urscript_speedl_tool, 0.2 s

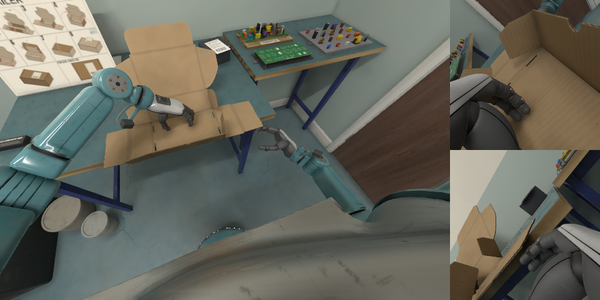R 131 462 322, -99 -13 -8, -8 0 100, 63, tips 15 8 125, 21 85 126, 4 86 125. L -166 423 351, -1 100 7, -94 1 -34, 63, tips 13 -7 124, 21 -85 126, 4 -85 125. Base. Camera 1220, 0 86 51, 100 0 0

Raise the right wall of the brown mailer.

speedl(in_tool([0.190, 0.026, 0.032, 0.26, -0.28, -0.33]), a=5) # right
rq_move(89) # right
set_thumb([0.000, 0.000, 0.000]) # right
set_index([0.000, 0.000, 0.000]) # right
set_middle([0.000, 0.000, 0.000]) # right
speedl(in_tool([0.000, 0.000, 0.000, 0.00, 0.00, 0.00]), a=5) # left
rq_move(88) # left
set_thumb([0.006, -0.001, 0.001]) # left
set_index([0.000, 0.000, 0.000]) # left
set_middle([0.000, 0.000, 0.000]) # left
set_base([0.000, 0.000, 0.00])
